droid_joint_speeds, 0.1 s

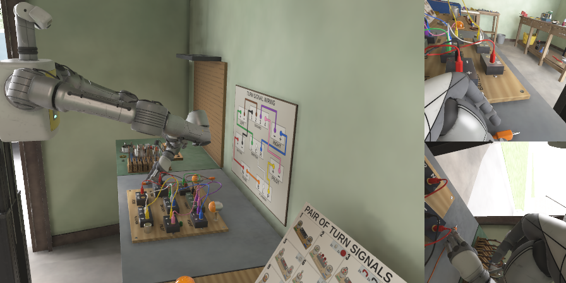R joints 72 33 -86 66 -33 62 24, 622 63 231, 24 66 -71, -94 34 0, 21, tips 14 25 134, 17 77 135, 7 47 80, -11 43 71. L joints 59 40 -86 64 138 -75 -62, 497 194 24, -67 0 -74, 1 100 0, 10, tips 15 -32 134, 17 -69 136, 7 -47 80, -11 -44 71. Torso joints 885. Base. Camera 347 -1417 680, 28 92 -27, 96 -28 3

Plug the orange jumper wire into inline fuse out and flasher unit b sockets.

[0.00, 0.00, 0.00, 0.00, 0.00, 0.00, 0.00, 0.79, 0.000, 0.000, 0.000, 0.000, 0.000, 0.000, 0.000, 0.000, 0.000, 0.000, 0.000, 0.000, -0.04, -0.02, 0.01, -0.02, -0.03, 0.01, -0.02, 0.97, 0.005, -0.020, -0.004, 0.000, 0.017, 0.000, 0.000, 0.000, 0.000, 0.000, 0.000, 0.000, 0.000, 0.000, 0.000, 0.00]
